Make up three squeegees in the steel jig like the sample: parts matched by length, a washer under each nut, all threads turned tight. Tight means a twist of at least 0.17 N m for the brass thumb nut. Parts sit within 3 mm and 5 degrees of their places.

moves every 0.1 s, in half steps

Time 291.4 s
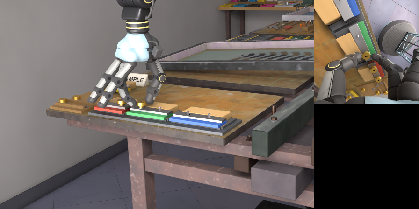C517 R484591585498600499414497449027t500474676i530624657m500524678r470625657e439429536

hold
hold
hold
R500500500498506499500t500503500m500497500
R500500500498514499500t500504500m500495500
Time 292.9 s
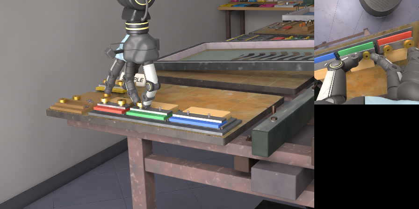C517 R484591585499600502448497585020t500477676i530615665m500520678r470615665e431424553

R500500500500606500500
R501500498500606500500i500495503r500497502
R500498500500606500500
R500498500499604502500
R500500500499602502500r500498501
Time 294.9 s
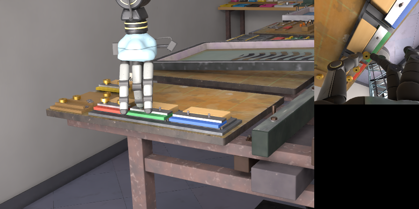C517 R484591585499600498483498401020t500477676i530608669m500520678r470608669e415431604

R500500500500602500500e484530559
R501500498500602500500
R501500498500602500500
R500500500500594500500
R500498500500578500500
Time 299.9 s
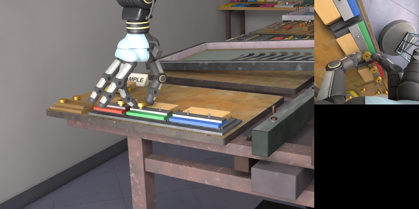C517 R484591585498600498414497449027t500473676i530625657m500524679r470624657e439428536

R500500500
hold
hold
hold
R500500500500506500500t500504500m500496500
R500500500502514501500t500506500m500494500
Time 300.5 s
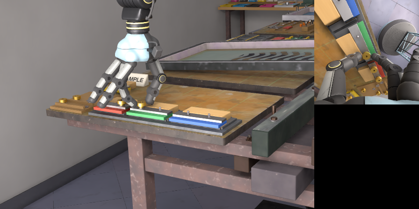C517 R484591585498600498412497452024t500475676i530625657m500522679r470624657e439428537

R500500500502528501500
R500500500500544500500t500502499m500496499
R500500500498570499500t500503498i500496503m500494497r500495505
R500500500500594500500i500494505r500493506
R500498500500606500500t500505499i500493506m500493498r500493506
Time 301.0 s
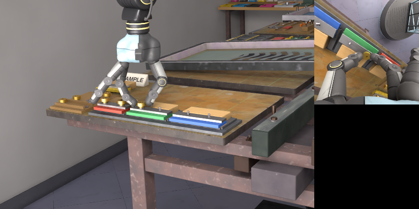C517 R484591585498600501401498511019t500477675i530620661m500520678r470619662e436427542

R500498500499608502500i500492506
R500498500499608502500i500492506r500499500
R500500500500606500500e481490546
R500500500500606500500i500494504
R500500500500606500500
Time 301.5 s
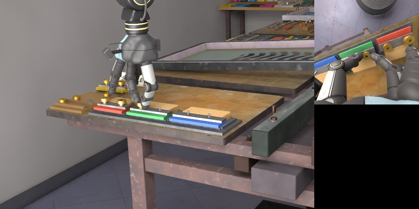C517 R484591585499600503456497590019t500478676i530610668m500520679r470610669e431424553

R500500500499606502500
R502500501499606502500
R502500501500606500500
R501500498500606500500
R501500498500604500500
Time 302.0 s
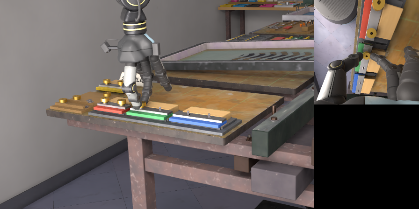C517 R484591585501600503552497586019t500478676i530609669m500520679r470610669e427422564

R502500501498602499500
R500500500497602501500
R500500500499602502500
R500500500500602500500
R500500500500600500500
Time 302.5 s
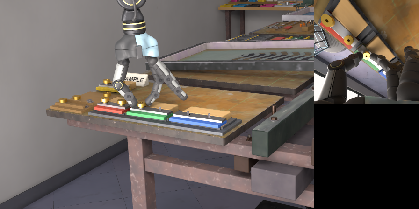C517 R484591585503600501600497507019t500477676i530609669m500520679r470610669e423423576

R500500500500600500500e481508555
R501500498500602500500
R500500500498602499500
R500500500498602499500
R500500500500602500500
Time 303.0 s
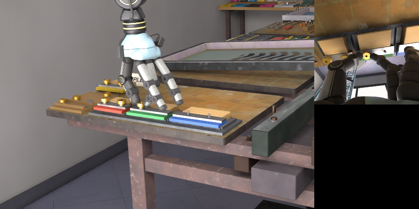C517 R484591585502600498564498423019t500477676i530609669m500520679r470610669e418426590

R500500500500602500500
R500500500500602500500
R500500500500602500500
R500500500500602500500
R500500500499602502500
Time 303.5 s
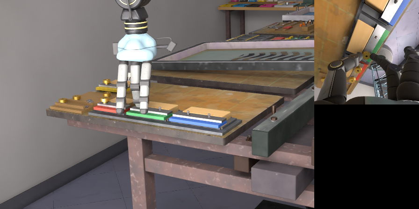C517 R484591585500600498473498404019t500477676i530609669m500520679r470610669e415431604

R500500500499602502500
R500500500500602500500e486532560
R501500498500602500500
R501500498500594500500
R501500498500576500500
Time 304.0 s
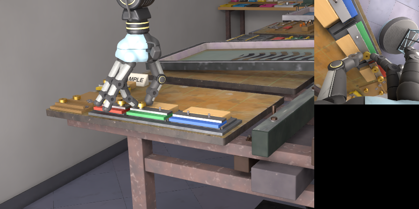C517 R484591585498600500408498462019t500478676i530609669m500520679r470610669e412439618

R500500500500554500500
R500500500500526500500
hold
hold
R500498500500494500500t500503499m500494498r500505496
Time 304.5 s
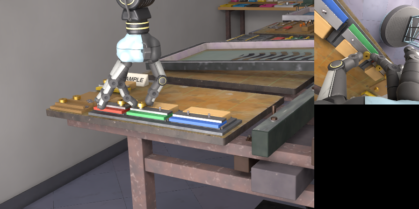C517 R484591585498600500402498478019t500478676i530609669m500520679r470610669e411441622

R500498500498486499500t500501499m500497499r500502499
R501500498500472500500t500499500m500501500r500501500
R500500500500456500500
R500500500500432500500t500499500m500501500
R500498500500412500500t500498500m500501500
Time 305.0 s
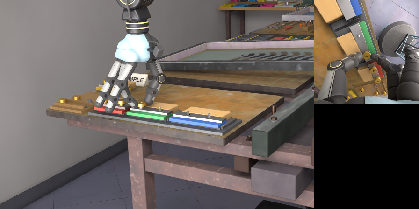C517 R484591585498600499421498439022t500476676i530609669m500522679r470609669e412437617

R500498500500402500500t500497500m500502500e509474456
R501500498500400500500t500496500m500504500
R498500499498400499500t500497500i500502499r500503498
R500498500500400500500t500499500i500509494m500501499r500509494
R498500499500398500500i500512491r500507495
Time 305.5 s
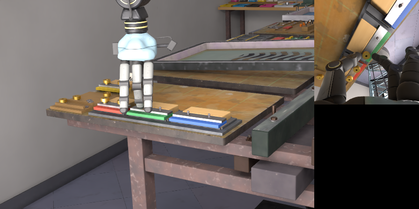C517 R484591585500600498502498400029t500473676i530614666m500525679r470614666e415430604

R501500498500396500500i500511491r500506495
R500500500500394500500t500501500i500508494r500506495
R500498500500394500500i500505496
R500498500500396500500
R500500500500396500500i500501499r500505496
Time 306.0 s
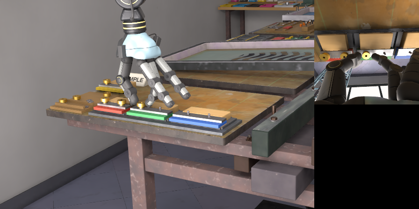C517 R484591585503600498584497447028t500473676i530625657m500524678r470618663e419425589

R499500497502396501500r500505496
R499500497502396501500r500505496
R501498498500396500500r500504496
R500500500500396500500r500503497e515496458
R500500500500410500500
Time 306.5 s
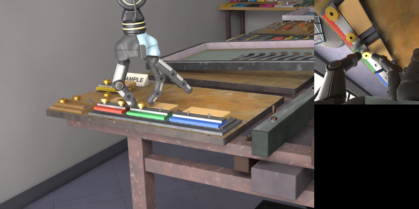C517 R484591585503600501592497540028t500473676i530625657m500524678r470624658e423423575

R498500499500430500500
R500500500502458501500
R500500500502484501500
hold
hold
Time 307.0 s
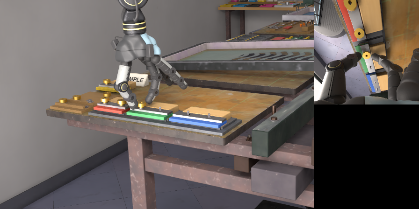C517 R484591585502600502578497562028t500473676i530625657m500524678r470624657e425422570

R500498500500506500500t500504500m500497500
R500500500500514500500t500506500m500495500
R499500502500524500500t500506500m500495500
R500500500500534500500t500501500m500495500
R500500500500546500500t500505498i500499501m500494498
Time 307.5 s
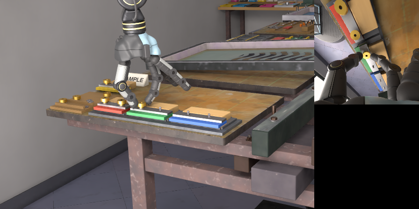C517 R484591585502600502590497544020t500477677i530625657m500520679r470624657e424422572

R500500500500556500500t500513495i500494505m500483493r500494505
R500500500500560500500t500520491i500493506m500473487r500493506
R500500500500560500500t500521491i500492506m500470486r500492506
R500500500500558500500t500521491i500492506r500492506
R500504500499558502500t500516494i500492506m500479491r500492506
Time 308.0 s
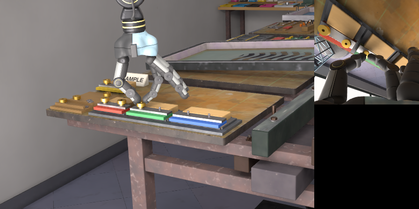C517 R484590585503600501600497491002t500487673i530614665m500512675r470615665e421423579

R500508500499560502500i500492505r500492505
R497508501498560499500i500492505r500492505
R497508501498560499500t500511496i500492505m500479490r500492505
R499508502500560500500t500512495i500492505m500478489r500492505
R499508502500560500500i500492505m500477488r500492505
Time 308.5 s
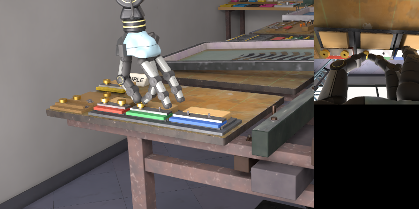C517 R484590585502600499579498439002t500487673i530602673m500513676r470602673e419424587

R499508502500560500500
R501508503500560500500r500495502
R501508503500558500500e493516543
R501508503500558500500e493516545
R501508503498560499500r500498501e495516540
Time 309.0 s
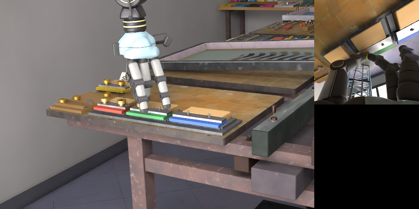C517 R484590585501600498535498406002t500487673i530598675m500513676r470596676e416427596

R502508501498562499500e497516536
R502508501500560500500e497518536
R501508503500560500500e497520536
R504508502500556500500
R504508502500536500500
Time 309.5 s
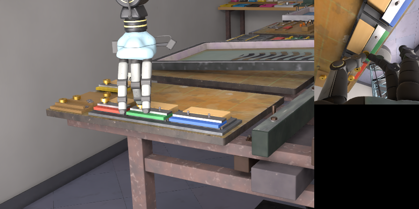C517 R483590585500600498484498401003t500487673i530598675m500513676r470594677e414430604

hold
hold
R500500500500500500500
hold
hold
hold
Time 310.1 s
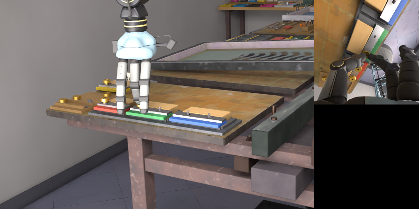C517 R483590585500600498482498402003t500487673i530598675m500513676r470594677e414430604

R502502501m500477489
R502504501t500507497i500505497m500483492r500506497
R502508501497502501500t500496500i500514492m500498498r500517491
Rt500486503i500523484m500511502r500521488
Rt500484503i500519486m500514502r500519488
Rt500481504i500514489m500516503r500513490
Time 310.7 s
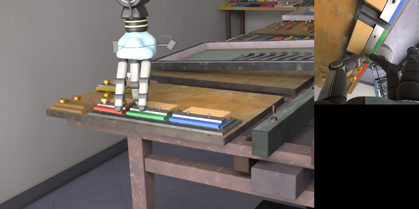C517 R484590585499600497481497402013t500484672i530618663m500520677r470615665e414431605

Rt500480505m500508501r500509492
R500504500t500490502m500502500r500506494
Rt500499500
Rt500503499m500499500
hold
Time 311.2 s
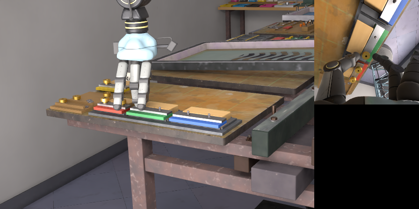C517 R484591585499600497481497402035t500469676i530625657m500527678r470624657e414431606

R500494500t500503500
R500486500
R500476500
R500470500
R500470500
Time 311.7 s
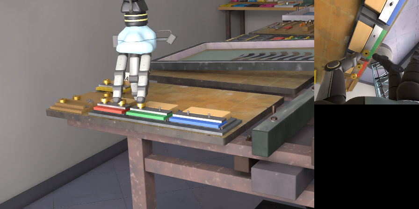C517 R484585585499600497481497402033t500471676i530625657m500527678r470624657e411429604

R500474500
R500486500
hold
R500500500
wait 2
Rt500493502m500506502
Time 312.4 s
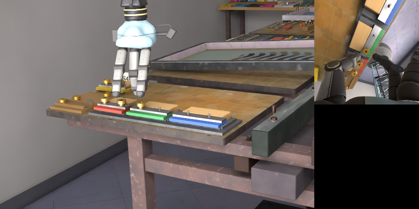C517 R484583585499600497481497402033t500471676i530625657m500527678r470624657e409427603

Rt500475506m500525505
Rt500456505m500541504
Rt500446498m500552498
Rt500459495m500539495
Rt500477495m500524495
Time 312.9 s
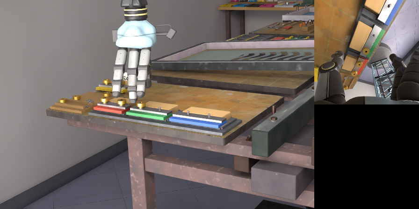C517 R484583585499600497481497402138t500419680i530625657m500581681r470624657e409427603

Rt500488496
Rt500492497
Rt500497499m500499500
R494496504505500498500t500502499m500495500
R487492509512500497500t500507500m500492500
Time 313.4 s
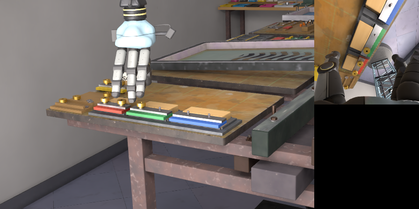C517 R483582586500600500481500402152t500411676i530625657m500586679r470624657e408427602

R481492513512500499500t500510500m500491500
R480496515t500510499m500490499
R477500520t500509499m500490499
R476500520t500508500m500490500
R476500518t500507500m500490500
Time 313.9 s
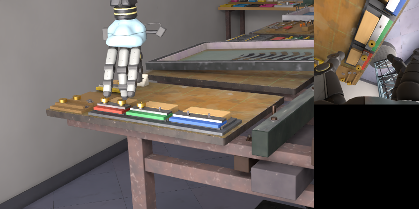C517 R477581591500600503481503402123t500424676i530625657m500570678r470624657e404423598

R479500517t500507500m500489500
R478500519500502500500t500507500m500488500
R476500518t500507499m500489500
R476500518t500508499m500489500
R478500519t500508500m500489500
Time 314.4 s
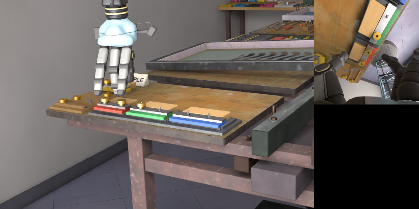C517 R471582596501600503480503402095t500435676i530625657m500553678r470624657e400422599

R477500520t500509500m500488495
R477500520t500509500m500488490
R478500519t500510500m500489486
R478500519t500509500m500490487
R476500518t500509499m500490492
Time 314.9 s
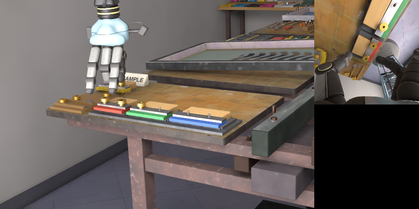C517 R465582601501600503480503402064t500447676i530625657m500534662r470624657e395421599

R476500518t500510493m500490496
R478502519t500511488m500491499
R478504519t500511485
R478506519t500510488m500495500
R478508519t500509493m500495500
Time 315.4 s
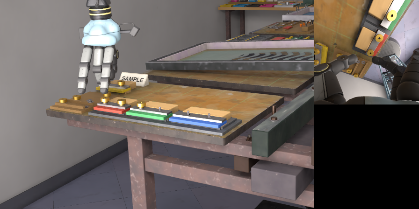C517 R459583606501600503480503402035t500464659i530625657m500523660r470624657e391420600

R479510517t500508497
R479510517t500506500m500498500
R479512517t500506501
R479514517t500506501
R480516515t500505500
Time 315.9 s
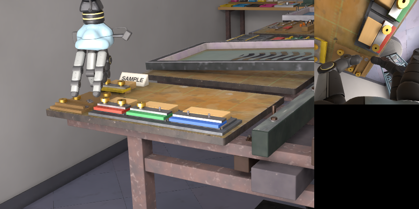C517 R454586611501600503480503402024t500474658i530625657m500521660r470624657e389421602

R483516514t500500499m500499499
R483516514t500502498i500498502m500495498r500499502
R483518514t500502500i500499500m500501500r500500501
R483518514t500502500m500499500
R483520514t500502500i500501499m500502501
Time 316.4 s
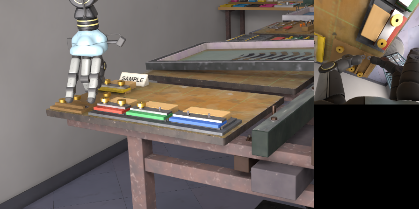C517 R449591615501600503480503402020t500476658i530620661m500519659r470625657e389423605

R483520512t500501500i500503497
R483520512i500503497
R485518513i500505496r500501499e499510517
R484518510
R490512508500502500500i500505496
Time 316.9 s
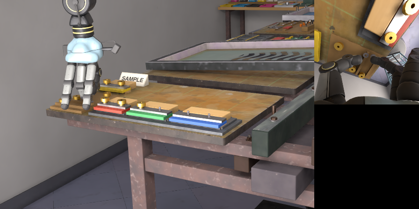C517 R445596618500600503480503402020t500477658i530623659m500520660r470624658e390425610

R497504503
hold
hold
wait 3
R501508498500498500500
R499516497
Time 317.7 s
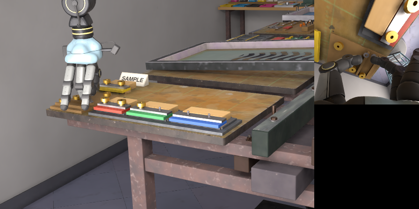C517 R445597618501600503480503402020t500477658i530625657m500520660r470623658e390426610

R498520499500498500500
R498518499
R500510500
hold
R500500500
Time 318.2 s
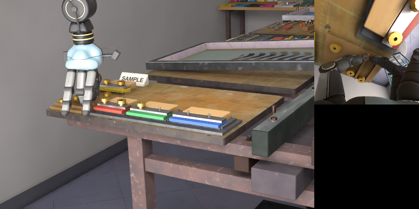C517 R445600618501600503481503402020t500477658i530625657m500520660r470623658e394428612

hold
Rt500502500m500499500
Rt500505500m500495500
hold
Rt500504500m500495500
Rt500504500m500495500
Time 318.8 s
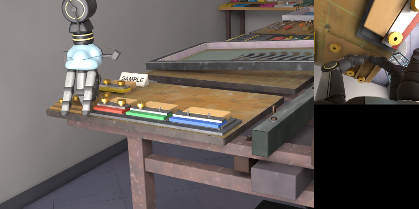C517 R445601618501600503481503402010t500481658i530625657m500515660r470623658e394428612

Rm500495500
Rt500504500m500500501
Rt500500499i500499501m500498498r500501499
Rt500501498i500495504m500496497r500498502
Ri500493506r500495504
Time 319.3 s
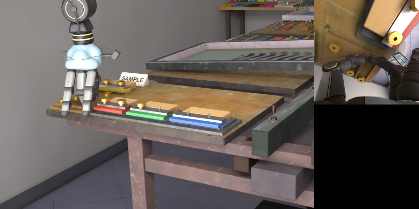C517 R445600618501600503481503402007t500483658i530622659m500513660r470622660e394428612

Rt500502499i500493506m500495498r500494505
Ri500492506m500496499r500495504
Ri500493505r500498502
R500498500
R501490498i500494504
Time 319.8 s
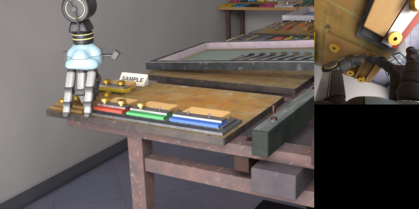C517 R445600618501600503481503402007t500483658i530612667m500513660r470614666e394427612

R503478497
R507468494i500495503r500499500
R513462491
R527464484i500497502r500497502
R541472473500502500500i500498501r500494504
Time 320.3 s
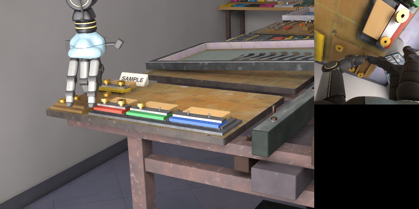C517 R449591615501600503481504402006t500483658i530606671m500513660r470612667e389424607

R559484463
R571492456500502500500
R583496448500502500500
R590500442500502500500
R593500441500502500500
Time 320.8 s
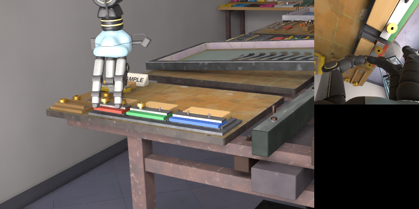C517 R470590602500600504479504402006t500483658i530605671m500513660r470607670e402426605

R593500441500504500500
R591500440e564526501
R588500443499502497500
R581502449499502497500
R571502456
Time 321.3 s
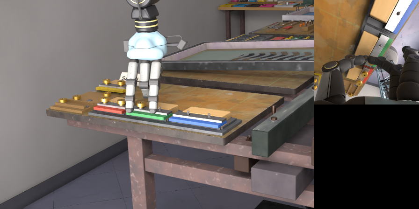C517 R493590587501600503476503403006t500483658i530605671m500513660r470607670e419432604

R557504462500502500500
R545508470
R532510479
R521512488
R510508493
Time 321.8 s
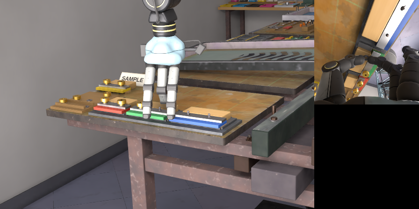C517 R502593581500600503476503403006t500483658i530605671m500513660r470607670e428437602

hold
hold
hold
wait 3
R485502489
R472504480
